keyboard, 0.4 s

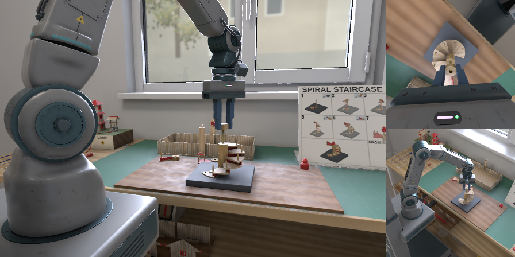R 83 107 688, 0 100 0, -90 0 -44, 25. Base. Camera 272, 0 17 99, 100 1 0

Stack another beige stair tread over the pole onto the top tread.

> f22 x11
